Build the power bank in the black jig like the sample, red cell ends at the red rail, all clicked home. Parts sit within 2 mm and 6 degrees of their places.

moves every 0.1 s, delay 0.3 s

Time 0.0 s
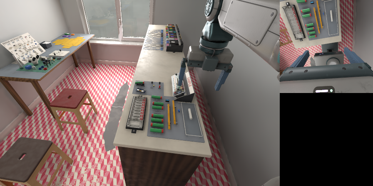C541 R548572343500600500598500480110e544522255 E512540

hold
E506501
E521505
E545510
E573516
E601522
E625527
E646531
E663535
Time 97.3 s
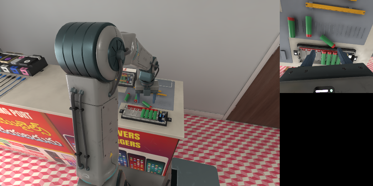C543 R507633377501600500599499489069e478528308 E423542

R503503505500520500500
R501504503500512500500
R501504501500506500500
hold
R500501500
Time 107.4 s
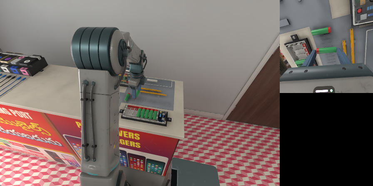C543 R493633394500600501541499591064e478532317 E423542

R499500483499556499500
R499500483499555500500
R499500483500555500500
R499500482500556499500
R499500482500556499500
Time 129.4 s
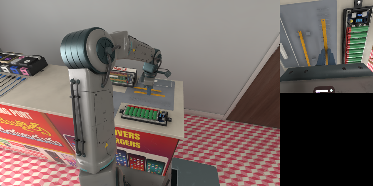C543 R511631392500600501479501402007e470534320 E423542

R487504468
R490506475500500499500
R494507484
R496507491
R499505497
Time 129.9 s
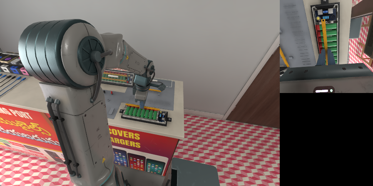C543 R501632366500600501479501402007e471525298 E423542

R499503500
hold
R500501500
hold
hold
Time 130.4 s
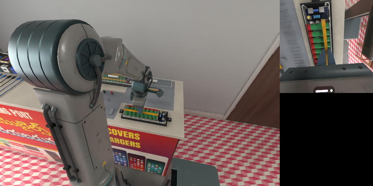C543 R499635361501600501479501402007e471524295 E423542

R500504501
R500509501499499500500
R500511500
R500510500
R500508499
R500506500
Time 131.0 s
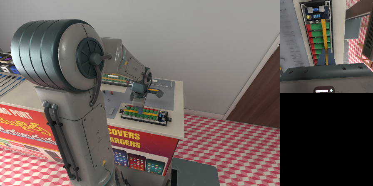C543 R499637361501600500480501402007e471524297 E423542

hold
hold
R500502500
R500500500500500500510
R500500500500500500506
hold
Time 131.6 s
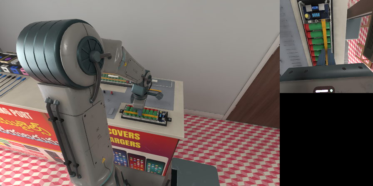C543 R499639361501600500480500402007e470525299 E423542

hold
hold
hold
hold
hold
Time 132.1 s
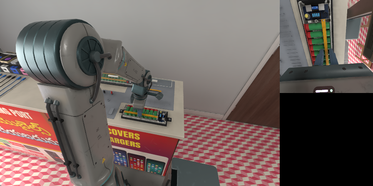C543 R499639361501600500480500402014e470525299 E423542

R501491503
R502484508
R505485524
R508492542500500500512
R511498556
R513500562
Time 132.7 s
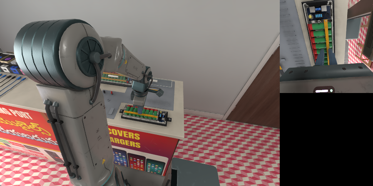C543 R499635363500600500480500402013e470525298 E423542

R513500562500501501500e502527552
R513500562
R512500557
R510501550
R508503539
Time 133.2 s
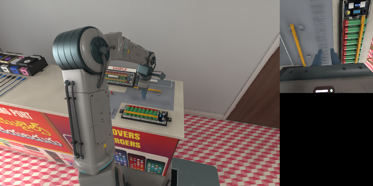C543 R505634392500600499479499402025e468534321 E423542

R506504530
R504505519
R502505511
R501504504
R501503501
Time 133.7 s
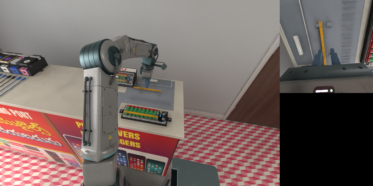C543 R509635414500600499479499402025e471548339 E423542

R500501500
hold
hold
R500508499500500500493
R500516499
R500517500
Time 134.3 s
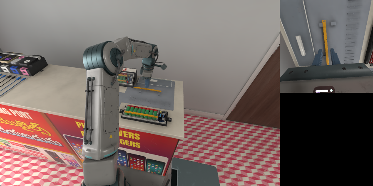C543 R510637416500600500479500402025e472551342 E423542

R500513500
R500507500
R500504500
R500501500
hold
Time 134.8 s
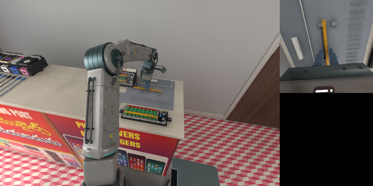C543 R510643416500600500479500402018e472552343 E423542

hold
R500500500500501500482
hold
R500500500500500500500
hold
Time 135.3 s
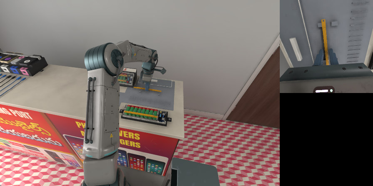C543 R510644416500600500479500402018e472553344 E423542

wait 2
R500490499
R499480496
R496471484
R493470468
R491478451
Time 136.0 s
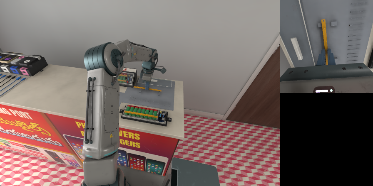C543 R510643416500600500479500402007e472552343 E423542

R489490441500499500500
R488498441
R488500446
R490501453
R492502459
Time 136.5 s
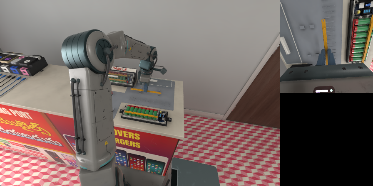C543 R506631395500600501479501402007e468538326 E423542

R494503467
R495505475
R497507484
R498507492
R500506497
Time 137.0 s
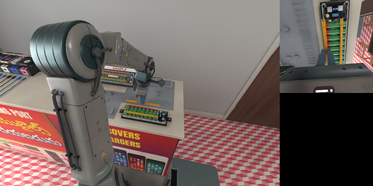C543 R502632373500600500480500402007e469528307 E423542

hold
R500501500
hold
hold
hold
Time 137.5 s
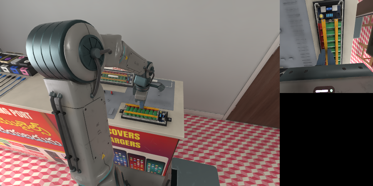C543 R501635370500600500480500402007e469527304 E423542

R500505500
R501510500
R500512500
R500510500
R500508500
R500506500
R500505500500500501500
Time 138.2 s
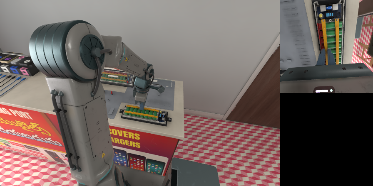C543 R501638370500600500480500402007e468528306 E423542

hold
hold
R500503500
R500501500500499500510
R500500500500499500506
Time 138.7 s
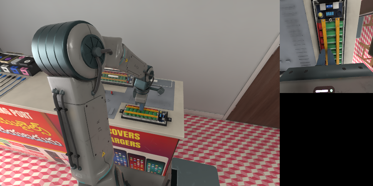C543 R501639370499600500480500402007e469528308 E423542

R500500500500500500500
hold
hold
hold
R498491502
R493484505
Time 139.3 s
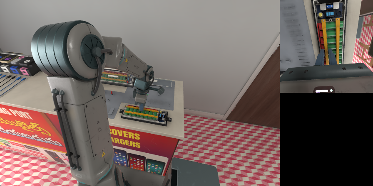C543 R501639370499600500480500402013e469528307 E423542

R479485516
R465492527500500500511
R453497537
R449499539
R448500540500500500500
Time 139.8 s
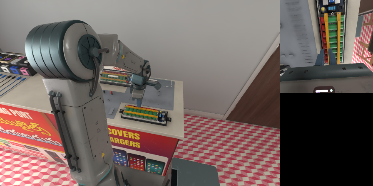C543 R497635373499600501480500402013e467527306 E423542

R448500540e479515524
R452500537e481516523
R458501533500500500500e482516521
R466502526
R473503521
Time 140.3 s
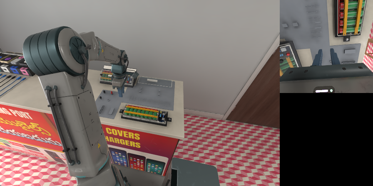C543 R469634394500600500480500402024e457534316 E423542

R483503514
R490503508
R496503503
R498503501
hold
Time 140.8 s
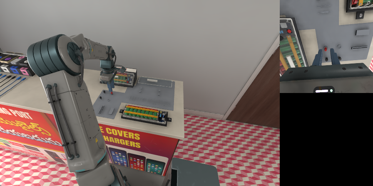C543 R455635405500600500480500402024e449541325 E423542

hold
hold
R501508500500500500493
R502515500
R501517500
R500512500
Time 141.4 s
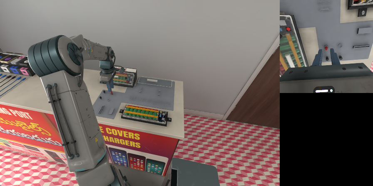C543 R454636405500600500480500402024e448541325 E423542

R500507500
R500504500
hold
hold
hold
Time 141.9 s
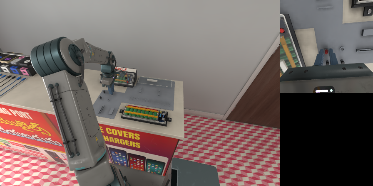C543 R454643406500600500480500402017e448543328 E423542

R500500500500500500483
hold
hold
hold
hold
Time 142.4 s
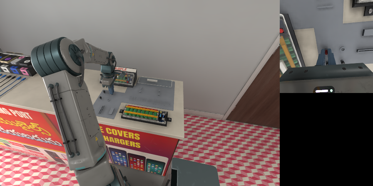C543 R454643406500600500480500402008e447543328 E423542

hold
R501490499
R503480498
R513470490
R525468481
R540476470
R549489463
R554498460
